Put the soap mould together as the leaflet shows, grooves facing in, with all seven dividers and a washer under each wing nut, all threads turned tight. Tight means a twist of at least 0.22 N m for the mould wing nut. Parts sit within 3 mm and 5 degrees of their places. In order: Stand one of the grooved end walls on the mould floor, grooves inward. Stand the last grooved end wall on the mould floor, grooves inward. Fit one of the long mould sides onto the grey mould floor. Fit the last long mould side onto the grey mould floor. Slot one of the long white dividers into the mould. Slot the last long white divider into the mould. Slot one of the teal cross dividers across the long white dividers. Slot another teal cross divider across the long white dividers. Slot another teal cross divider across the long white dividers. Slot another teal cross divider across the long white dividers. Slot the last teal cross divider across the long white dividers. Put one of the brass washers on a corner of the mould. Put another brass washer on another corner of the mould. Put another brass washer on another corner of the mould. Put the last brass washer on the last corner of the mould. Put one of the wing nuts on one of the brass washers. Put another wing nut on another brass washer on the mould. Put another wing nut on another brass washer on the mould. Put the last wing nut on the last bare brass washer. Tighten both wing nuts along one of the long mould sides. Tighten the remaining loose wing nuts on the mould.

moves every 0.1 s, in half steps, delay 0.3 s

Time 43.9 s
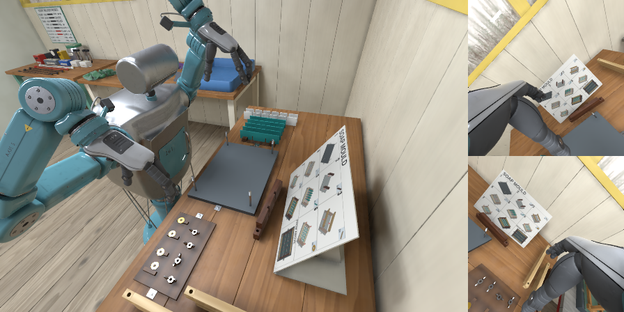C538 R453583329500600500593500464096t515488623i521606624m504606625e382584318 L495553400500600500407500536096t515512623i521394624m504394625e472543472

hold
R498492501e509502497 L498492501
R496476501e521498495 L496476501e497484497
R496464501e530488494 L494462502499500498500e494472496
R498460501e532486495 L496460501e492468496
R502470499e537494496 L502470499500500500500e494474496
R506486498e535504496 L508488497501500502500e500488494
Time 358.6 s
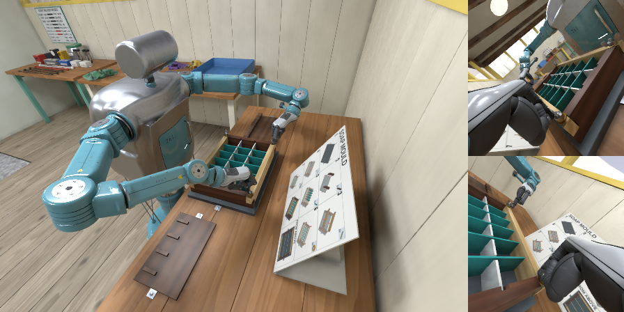C538 R507642379533594510590466528000t521544580i518544623m506544574e412589326 L539642445477594475564534569000t521456580i518454624m506457575e514601516

R510484486i499505502 L511474530
R501470491 L519492557i500502500
R476474477 L516518549i500501500
R455492459i499505501 L509532518i500501500
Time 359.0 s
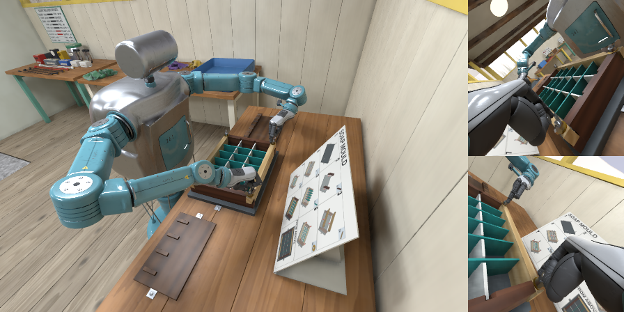C538 R511641377533594510590466528000t521544580i518545624m506544574e414587327 L538638448477594475564534569000t521456580i517450625m506457575e514600520

R462518467i500501500 L510524492
R485532489 L515508484
R495526510 L518500478
R494510519i500502501 L512498470
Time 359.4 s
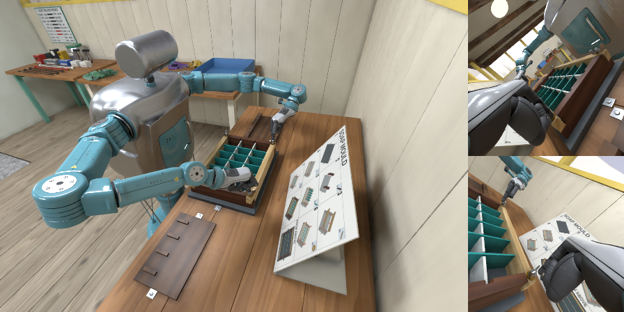C538 R505639371533594510590465528000t521544580i517547624m506544574e406587325 L540642453477594474564535569000t521456580i517452624m506457575e514602521

R497500527i500502501 L501498468e503490473
R505498530 L492498469i499498501e501492487
R514498531i499502501e527498505 L485500476i499495502
R521498526i499503501e533494507 L478500481i499493502
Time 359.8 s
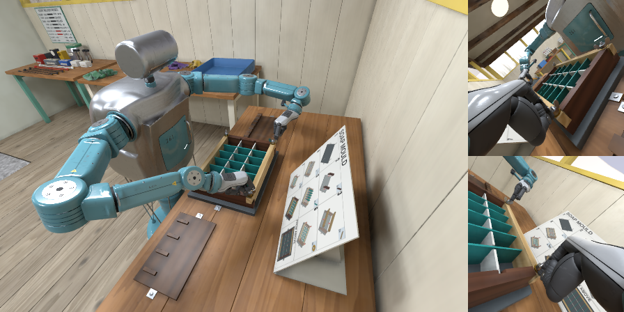C538 R504642374533594510590466528000t521544580i518546624m506544574e406589325 L542642449477594475564534569000t521456580i518456623m506457575e514602514

R526498514i499504501 L474500495
R527500505 L474502505i499495502
R525500493
R520502484i499507502 L494502502
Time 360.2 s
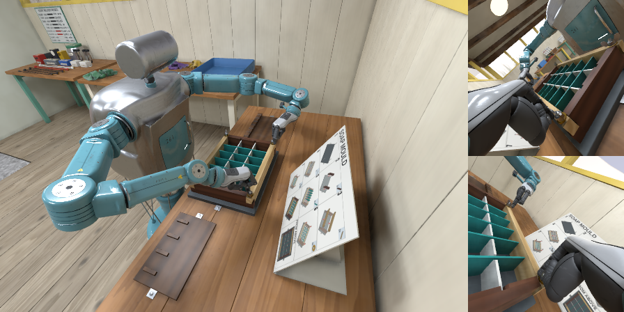C538 R507642379533594510590466528000t521544580i518544623m506544574e412589326 L539642445477594475564534569000t521456580i518454624m506457575e514601516

R511502485i498508503 Li499499500
Li500499500
Ri499506502 Li499500500
Li500503499
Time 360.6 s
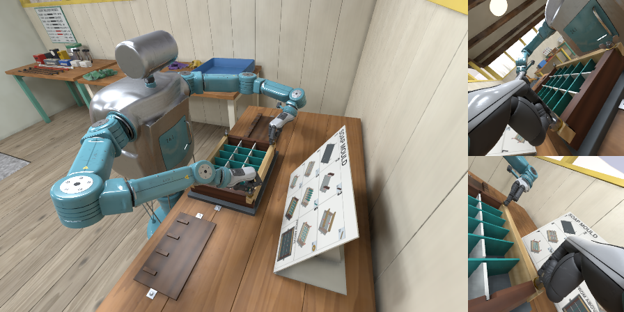C538 R511642377533594510590466528000t521543580i517546624m506544574e415588327 L537642446477594475564534569000t521456580i517450625m506457575e514602519

Ri499504501 Li500503499
R501500497i499502500 Li500502499
R500494500i499500500 L500494500i500499500
R500478500i499500500 L502478499
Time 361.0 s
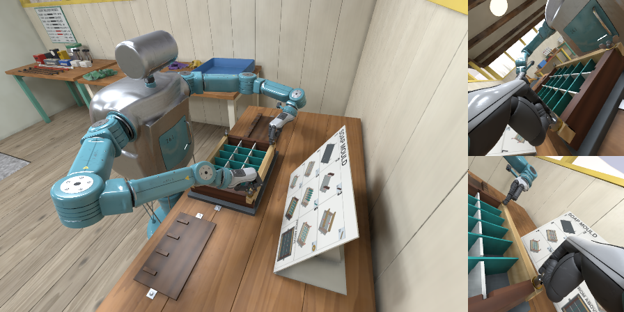C538 R511642377533594510590466528000t521544580i517551626m506544574e415588327 L537642446477594475564534569000t521456580i517451625m506457575e514602519

R489468493i500501500 L504468511i500497501
R464478473i500499500 L513478540i500503499
R454500462i500499500 L519500555i500503499
R471522475i500498500 L514524537i500502500
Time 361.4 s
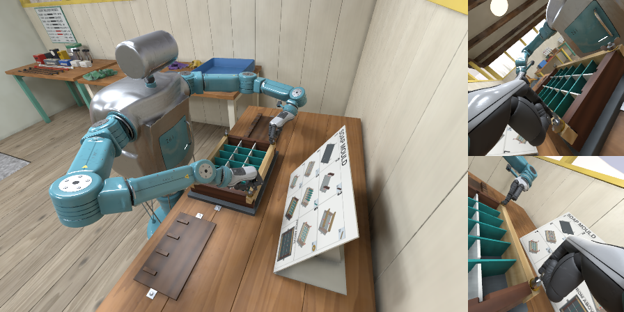C538 R511639376533594510590466528000t521544580i517551625m506544574e413586327 L537639446477594475564534569000t521456580i517450625m506457575e514600519

R490532495 L509532512i500501500
R494522513 L511520494
R494506524 L514504486i500501500
R500498528 L513498482i500501500
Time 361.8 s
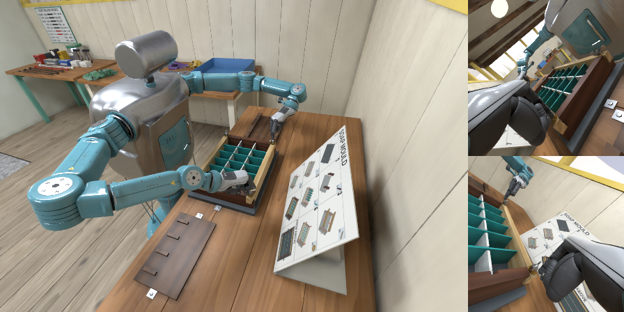C538 R504642371533594510590466528000t521544580i517548625m506544574e406588325 L540642454477594474564535569000t521456580i517451625m506457575e514602522

R507498529 L511498477
R511500530 L507498474i500498501
R515500522i500502501 L501498474
R516500513 L495498476i499495502e501492487
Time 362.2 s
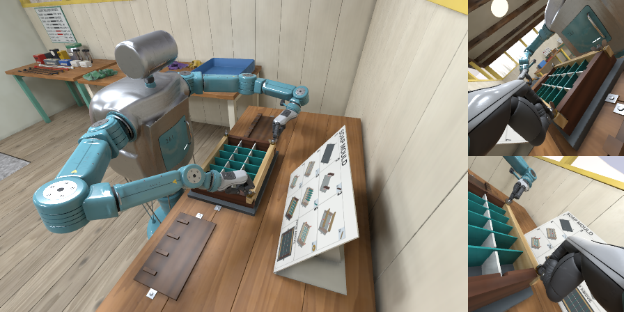C538 R504642376533594510590466528000t521544580i518546624m506544574e408589325 L542642451477594475564534569000t521456580i518455623m506457575e514602517

R518500508i499505502 L492500479i499495502
R519500506i499506502 L489500483
R517498504i499506502e517490504 L485500484
Ri498510504 L482500487
